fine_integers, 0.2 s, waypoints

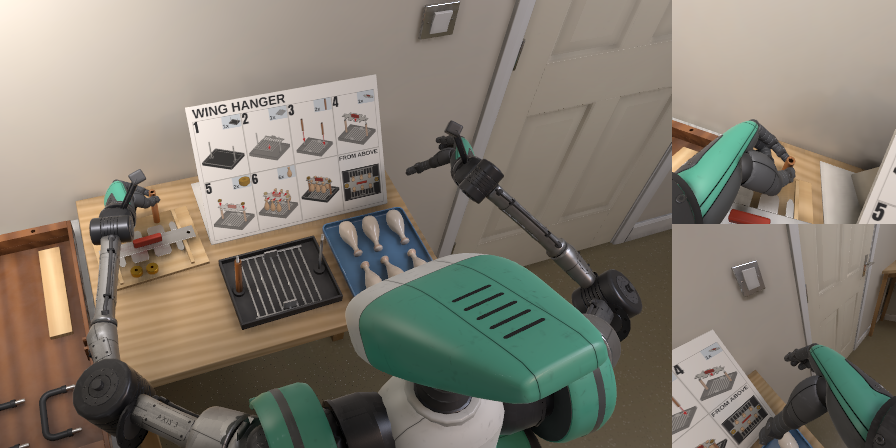R 595 -273 208, 65 40 -65, 51 -86 -1, 96, tips 15 -12 123, 21 106 124, 4 106 125, -13 107 122, -28 104 102. L 754 281 94, 38 -66 -64, -87 -50 0, 1, tips 15 -34 124, 16 -57 125, 6 -44 68, -9 -40 60, -21 -40 54. Base. Camera -262 342 1166, 59 -29 -76, -36 -93 8
59478,-27257,20824,-25645,-7055,-11840,9600,1496,-1205,12306,2110,10568,12423,396,10635,12532,-1254,10671,12162,-2814,10438,10222,75448,28099,9427,21776,-12609,10215,149,1511,-3383,12407,1606,-5679,12518,643,-4385,6778,-946,-3993,6001,-2112,-3964,5424,0,0,0

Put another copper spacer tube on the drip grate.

59467,-27256,20827,-25645,-7056,-11841,9600,1492,-1200,12307,2112,10562,12425,393,10631,12533,-1256,10666,12164,-2815,10434,10224,75418,28094,9447,21776,-12610,10214,0,1625,-4462,12062,1780,-4653,12175,644,-4389,6430,-945,-4092,5751,-2116,-4073,5187,1,-2,2
